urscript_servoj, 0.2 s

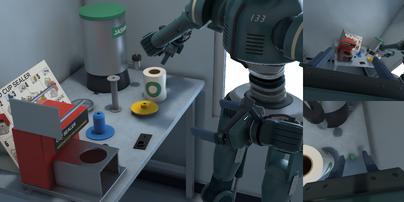R joints 29 45 147 88 -20 -79 72, -108 -702 142, 10 -53 -85, -81 -53 23, 48. L joints 36 47 -5 85 -55 85 -49, 498 270 488, 18 -97 -14, -96 -21 19, 110. Torso joints 493. Base. Camera 1223 1045 1114, -51 -72 -48, -80 59 -3
servoj([0.5018, 0.7915, 2.5684, 1.5360, -0.3475, -1.3745, 1.2642]) # right
rq_move(143) # right
servoj([0.6215, 0.8184, -0.0830, 1.4780, -0.9645, 1.4900, -0.8628]) # left
rq_move(0) # left
set_torso([0.493])
set_base([0.000, 0.000, 0.0000])

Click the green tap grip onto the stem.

servoj([0.3350, 0.6193, 2.5888, 1.4388, -0.0810, -1.2847, 1.5811]) # right
servoj([0.6216, 0.8186, -0.0831, 1.4791, -0.9647, 1.4893, -0.8618]) # left
set_base([0.000, 0.000, -0.0003])
